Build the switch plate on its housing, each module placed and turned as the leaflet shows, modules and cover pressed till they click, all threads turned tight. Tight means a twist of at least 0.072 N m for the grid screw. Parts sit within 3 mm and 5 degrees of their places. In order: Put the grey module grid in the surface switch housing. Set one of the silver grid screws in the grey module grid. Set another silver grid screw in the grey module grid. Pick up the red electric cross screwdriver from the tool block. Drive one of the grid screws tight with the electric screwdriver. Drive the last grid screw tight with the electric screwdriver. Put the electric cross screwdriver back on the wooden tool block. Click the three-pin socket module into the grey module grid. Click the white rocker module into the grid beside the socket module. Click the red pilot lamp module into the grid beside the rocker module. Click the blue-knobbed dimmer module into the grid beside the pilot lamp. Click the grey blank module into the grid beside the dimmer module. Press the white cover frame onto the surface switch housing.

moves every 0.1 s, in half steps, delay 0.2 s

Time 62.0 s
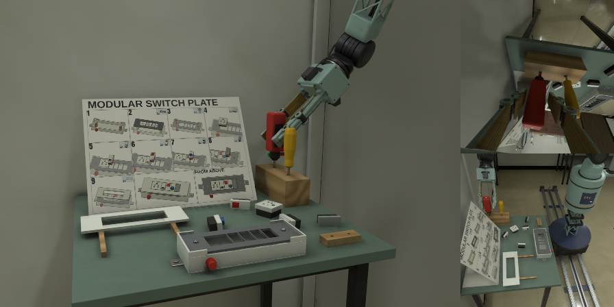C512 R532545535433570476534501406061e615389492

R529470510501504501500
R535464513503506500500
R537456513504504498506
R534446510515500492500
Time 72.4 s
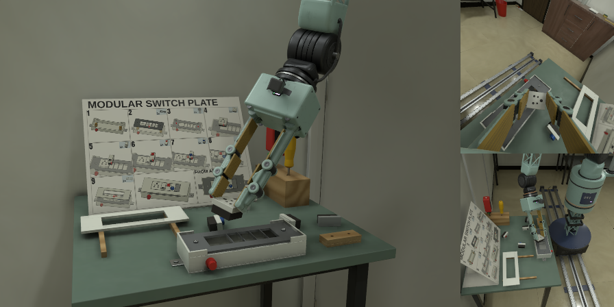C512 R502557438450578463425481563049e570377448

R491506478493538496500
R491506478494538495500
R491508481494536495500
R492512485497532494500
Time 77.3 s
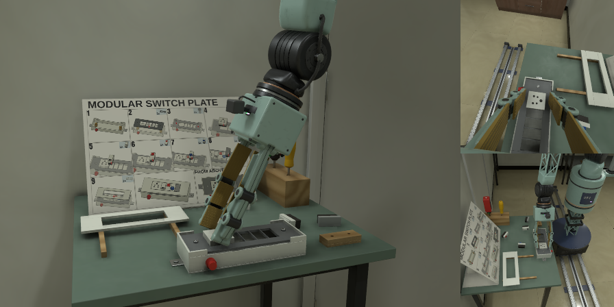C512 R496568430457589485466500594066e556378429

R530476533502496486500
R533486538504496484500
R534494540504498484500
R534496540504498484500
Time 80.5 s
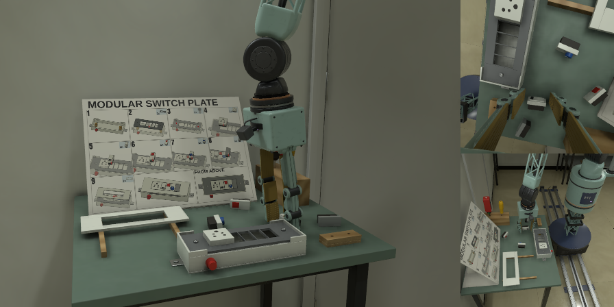C512 R529579467512599505458500591069e556385439

R500500500500498500469
hold
R500500500500500500500
hold
hold
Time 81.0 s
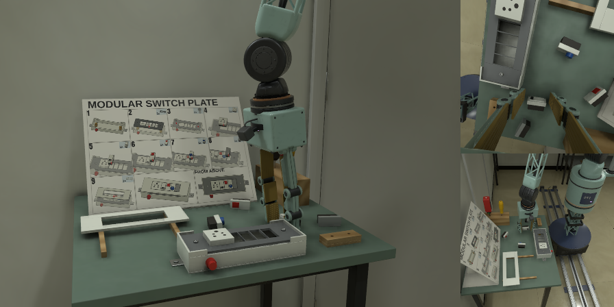C512 R529579467512599505457500590065e556385439

hold
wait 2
R500492500501500501500
R499480501502500504500
R493470502505500515500
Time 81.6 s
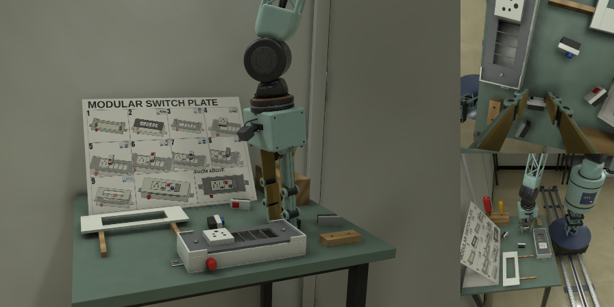C512 R529579467512599505457500591049e556385439

R486466503507500528500
R482464499507500536500
R480462495506500538500
R478468494501498534500
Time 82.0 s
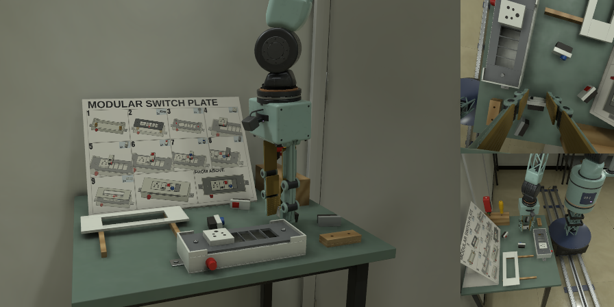C512 R527574467501600509458493590049e560378437

R481476488499498531500
R482484478494498530500
R476478476492498533500
R473476470489498536500
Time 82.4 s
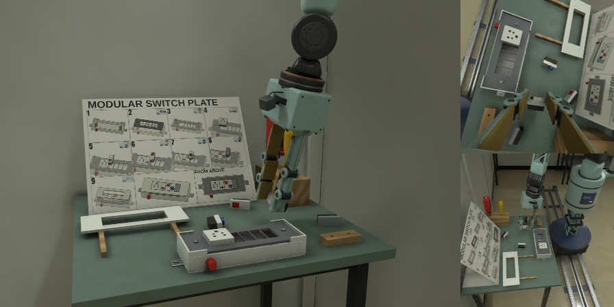C512 R523566466478597512460480590049e568371437

R470478467487496537500
R470482465485494537500
R470486462482494538500
R470488459479492538500
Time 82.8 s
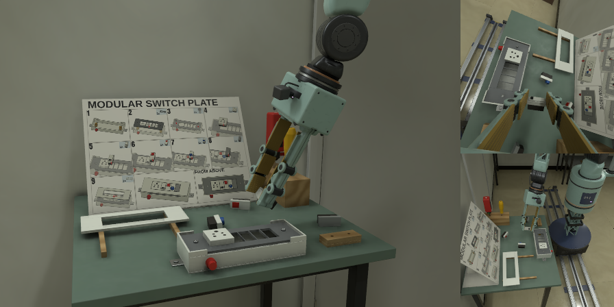C512 R517561460456589507465476590049e572370441

R473492456479490535500
R474496457479490535500
R475498456478490536500
R478500456476490535500
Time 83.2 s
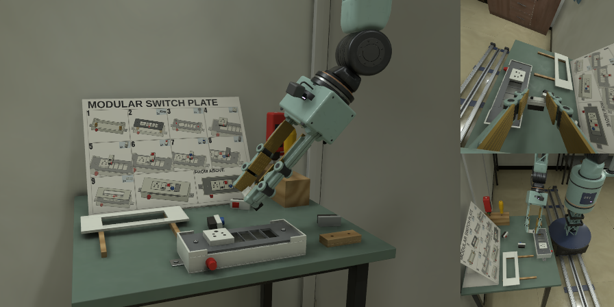C512 R511558452436577495467478592049e572376449

R482506454476490535500
R487510455476492535500
R494516459475494537500
R501518463475494534500
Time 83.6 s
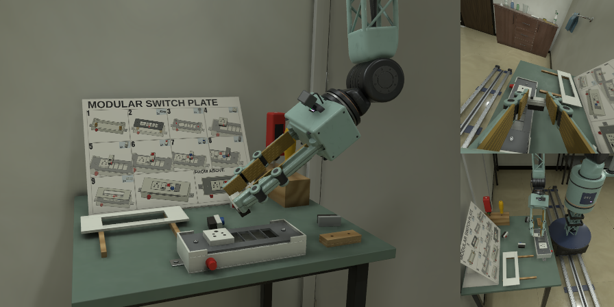C512 R506558442422560481466484592049e569389461

R507520474479496529500
R511518483483498522500
R508516494
R503512500
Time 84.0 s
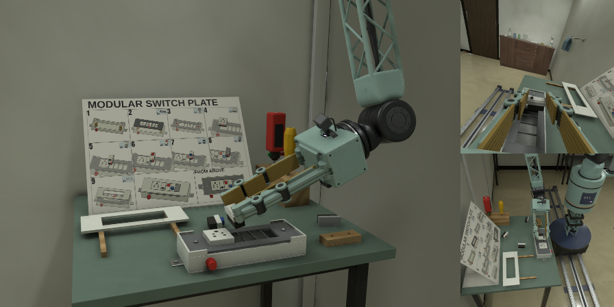C512 R506561434412539471466491593049e564412474

hold
hold
hold
R499508499
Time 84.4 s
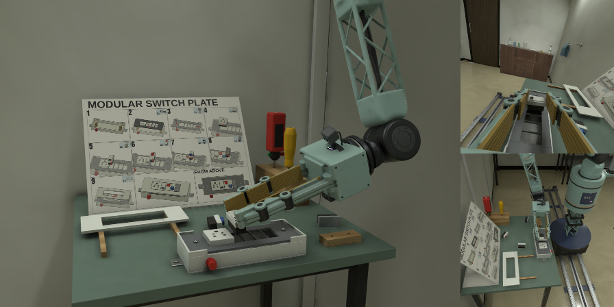C512 R507563433410532470466493594049e564421479

R499516499501500499500
R497518500
R500516500
R500510497
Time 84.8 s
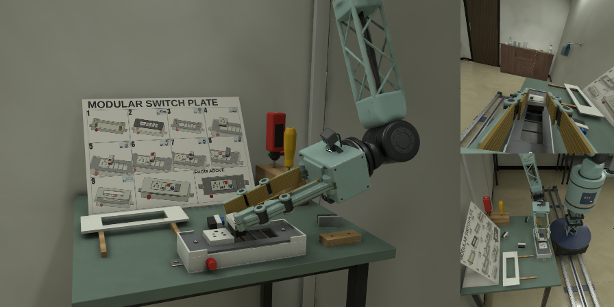C512 R506565433411533470466493594049e563422479

R500506494499502499500
R501506499492500506500
R504510504482500514500
R505512507481498515500
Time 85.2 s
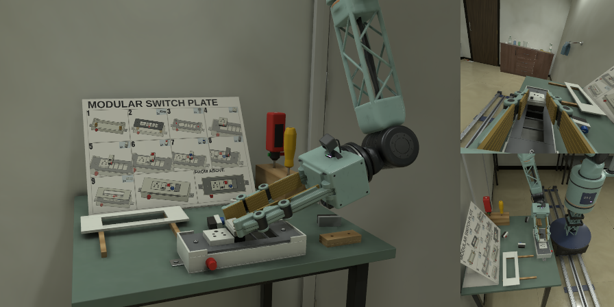C512 R506567433411533470466493594049e562424479

R504512504489498512500
hold
R501504501
R501500501
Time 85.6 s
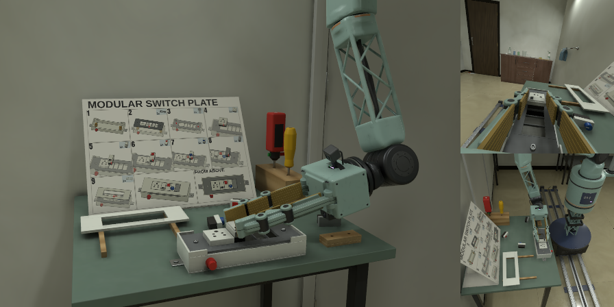C512 R507569434408522467466500594049e564436486

hold
hold
R501506501500500497500
R500512500
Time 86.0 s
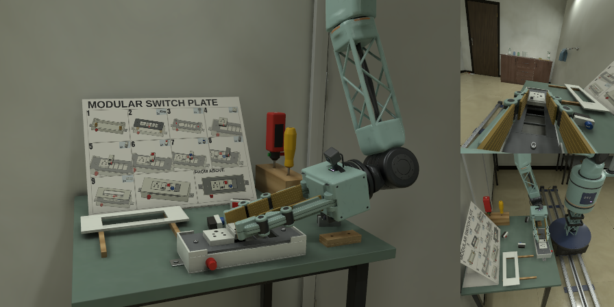C512 R507569434408522467466500594049e563437486

R500518500
R500522500
R500518500
hold
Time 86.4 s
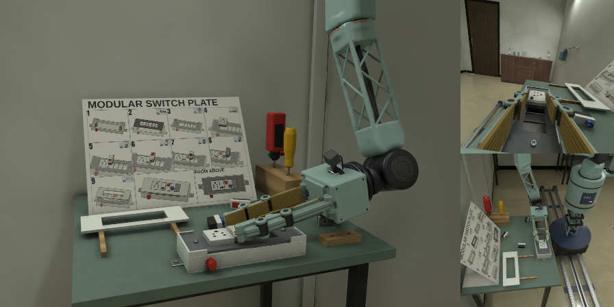C512 R507571434408522467466500594049e563438486

R500506500
R500500500
hold
R500500500
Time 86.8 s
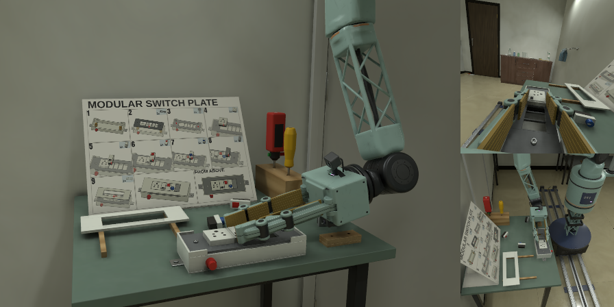C512 R507571434408521467466500594049e563440487

hold
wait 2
R500504500501500499517
hold
hold
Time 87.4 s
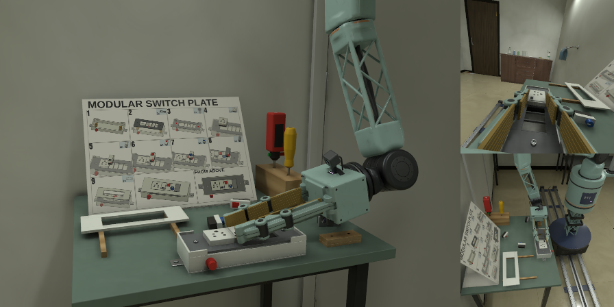C512 R507571434408523467466500594049e563438486

hold
hold
hold
R504492501500502500500
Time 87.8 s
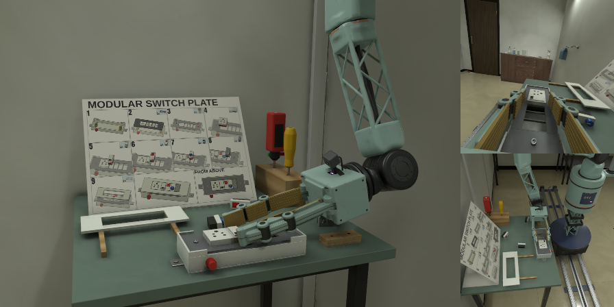C512 R507572434409524467466500594066e563438486

R509482502501502499500
R509474505510500492500
R506472505519500485500
R505470507526498480500
R505474510530498476503
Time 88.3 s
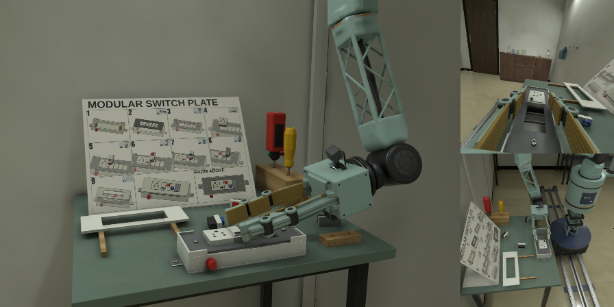C512 R508569434409526469467498594066e564433485

R505476515533498476500
R504478517534500477500
R501482523536500479500
R500484524536500479500
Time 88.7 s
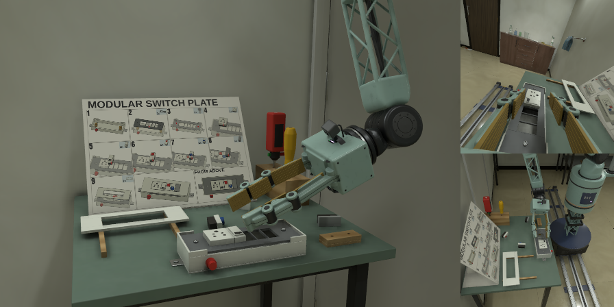C512 R509563436414544475465484592069e566410475

R498486526536498479500
R500488527536500479500
R500490527534500477500
R498492528534500477500
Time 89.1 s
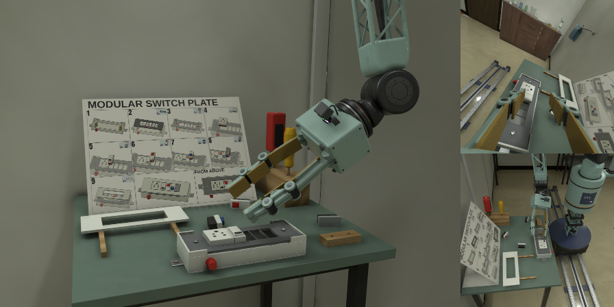C512 R510560441421560487460467585069e567392461

R496494531537498477500
R497496533537498477500
R497496533536500476500
R497498536536500476500
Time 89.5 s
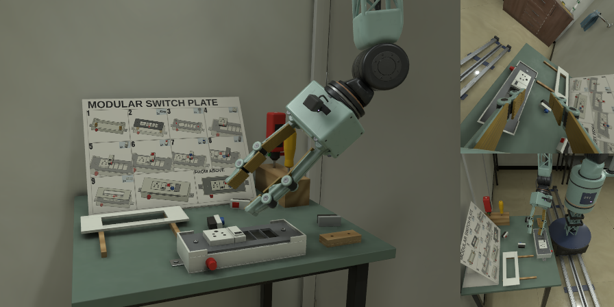C512 R509558448430571501453453575069e567380448

R496500537534498474500
R495500538534498474500
R493500540533498473500
R495502541531500472500
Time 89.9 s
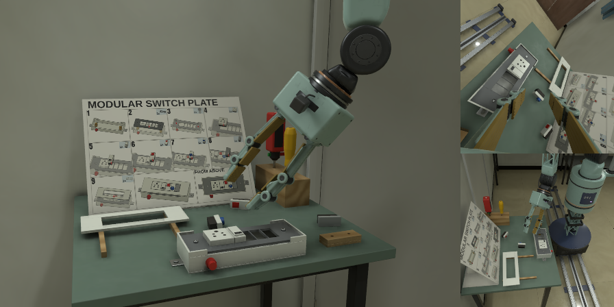C512 R509558455441579516443445561069e565373437

R495506544530498470500
R493506543530498470500
R493508543528498472500
R493510540526496472500
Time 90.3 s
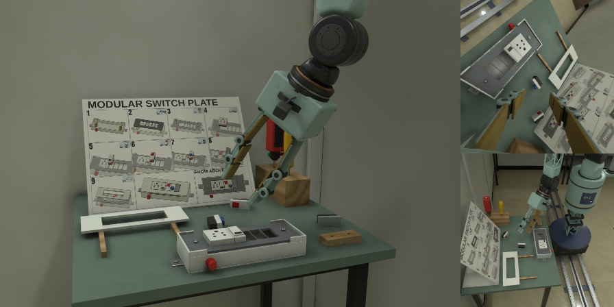C512 R508559464455584531431446547069e562371428

R495510541523496472500
R495512538523496472500
R495512538523494472500
R496514537523494469500
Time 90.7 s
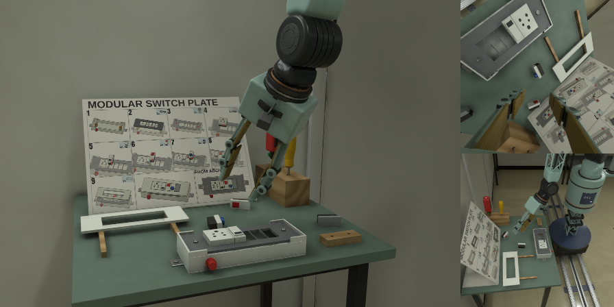C512 R507560473470585543419453535069e557374423

R497514536521494468500
R494514533520494467500
R496516531518496465500
R496518529515498465500
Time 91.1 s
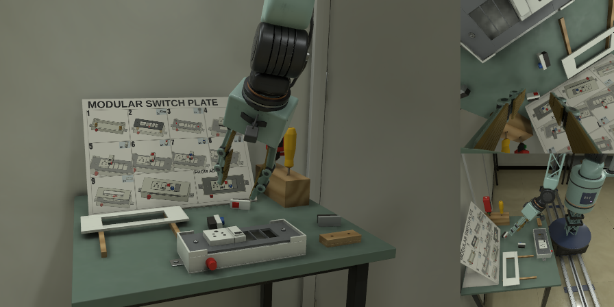C512 R506563480485583554409467525069e550379421

R498518526514498464500
R500520521511498467500
R500522511506500473500
R500514506504500484500
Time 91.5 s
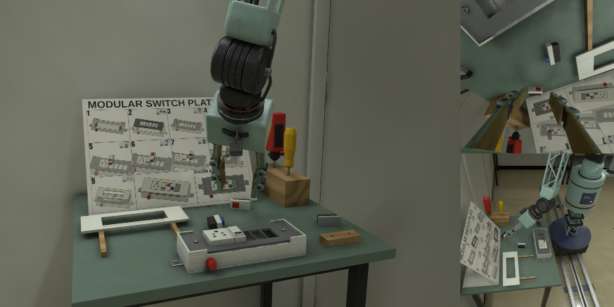C512 R506566487503579561403488520069e542389419

R502510504
hold
hold
hold
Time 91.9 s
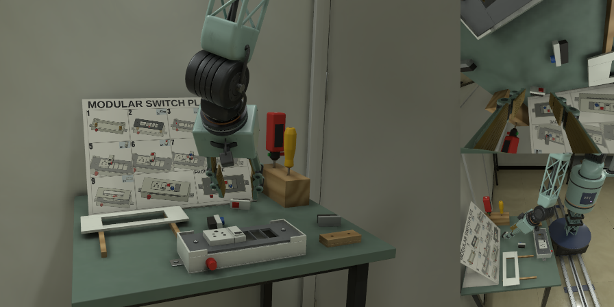C512 R506569488513577563402501519069e537395418

hold
R500514506
R500528511
R501536514500502500500
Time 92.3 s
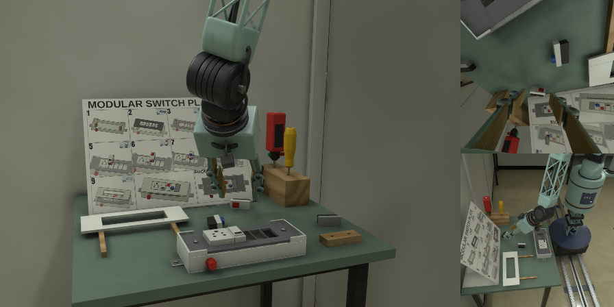C512 R506569488512577563402500519069e537396418

R500532511
R500524508501500501500
R502520507
hold
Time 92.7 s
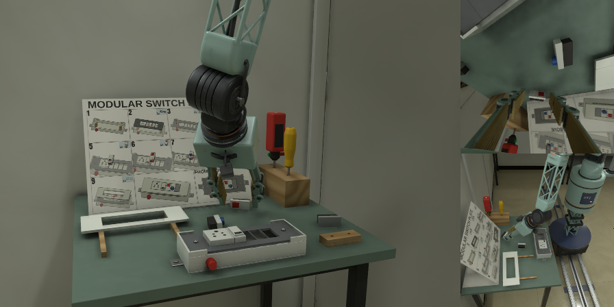C512 R506576491513577563402501520069e535401421

hold
hold
R500500500500500500469
hold
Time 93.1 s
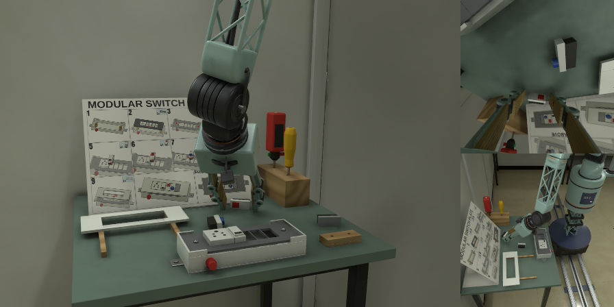C512 R506578492513576563402500520069e534403422

hold
hold
hold
hold
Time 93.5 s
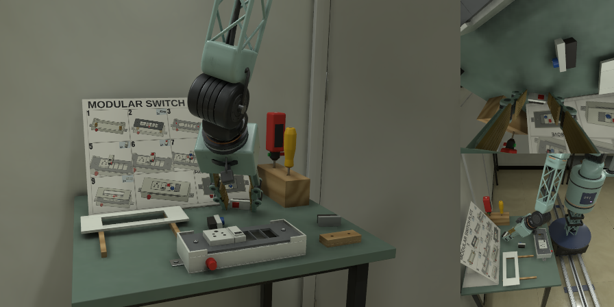C512 R506578492513576563402500520053e534403422

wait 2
R500492500
R500482497497500503500
R501472490489506512500
R502470483481510521500
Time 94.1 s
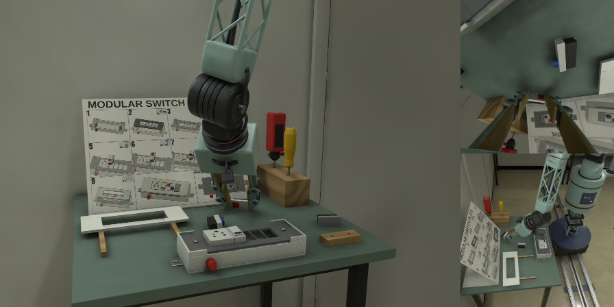C512 R506578492513576564402500520049e534403422

R506474476474512522500
R507476471473512524500
R507478466470514524500
R508480464470514524500
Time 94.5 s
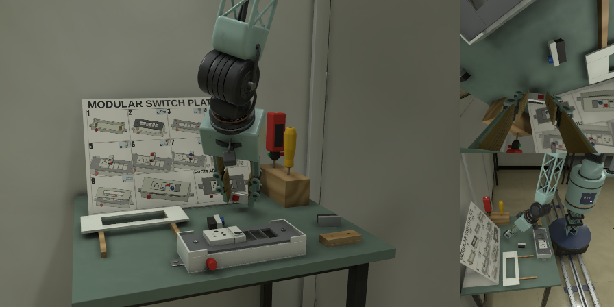C512 R507572488507583555404491526049e541392423

R508482464470512524500
R507484463470512524500
R508484461470512524500
R510484460470512524500
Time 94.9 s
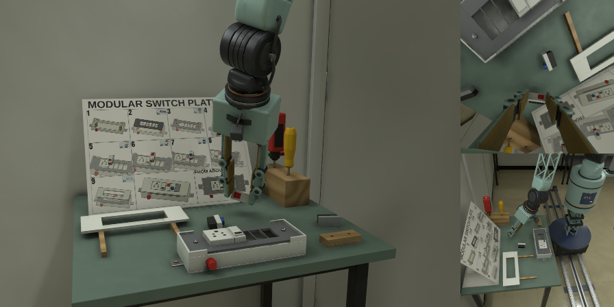C512 R508568481496592539409480538049e552381427

R511484458470514524500
R511488456470514524500
R511490456470512524500
R518496451470512524500
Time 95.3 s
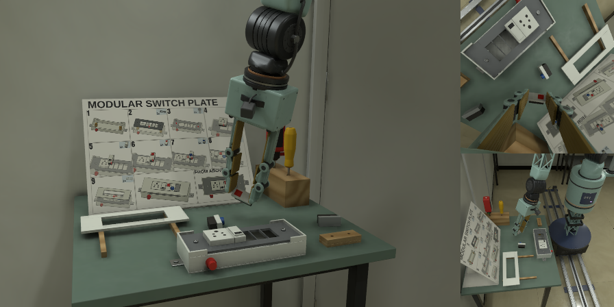C512 R509563473483596522418474550049e562373431

R512490454471512525500
R508492456473512527500
R518496448468514523500
R508492453470512527500
